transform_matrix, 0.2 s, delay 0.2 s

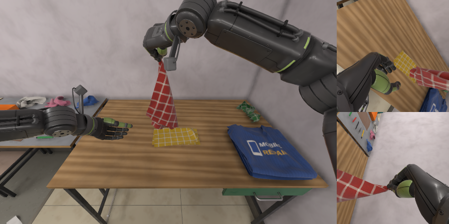R 596 32 1291, 74 -10 -67, 30 93 20, 0, tips 11 50 122, 22 49 125, 2 55 129, -12 47 122, -28 49 109. L 498 169 1049, 32 -85 -42, -56 -52 64, 34, tips 15 -22 124, 21 -71 125, 4 -71 125, -12 -72 122, -28 -74 109. Base. Head 0 36. Camera 111 2 1405, 81 0 -59, 0 -100 0
right matrix: -0.602 0.302 0.739 0.596 0.349 0.932 -0.097 0.032 -0.718 0.200 -0.666 1.291; gripper: 0.000; thumb: 0.011 0.050 0.122; index: 0.022 0.049 0.125; middle: 0.002 0.055 0.129; ring: -0.012 0.047 0.122; little: -0.028 0.049 0.109
left matrix: 0.763 -0.561 0.320 0.498 -0.029 -0.524 -0.851 0.169 0.645 0.641 -0.416 1.049; gripper: 0.034; thumb: 0.015 -0.022 0.124; index: 0.021 -0.071 0.125; middle: 0.004 -0.071 0.125; ring: -0.012 -0.072 0.122; little: -0.028 -0.074 0.109
base: 0.000 0.000 0.000
head: 0.000 0.628

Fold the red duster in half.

right matrix: -0.602 0.302 0.739 0.596 0.348 0.932 -0.097 0.032 -0.718 0.199 -0.667 1.291; thumb: 0.020 0.082 0.101; index: 0.018 0.025 0.112; middle: 0.005 0.037 0.119
left matrix: 0.600 -0.742 0.300 0.522 -0.091 -0.436 -0.896 0.174 0.795 0.510 -0.329 1.047; index: 0.021 -0.072 0.126; ring: -0.012 -0.072 0.121; little: -0.027 -0.073 0.109
head: 0.000 0.630
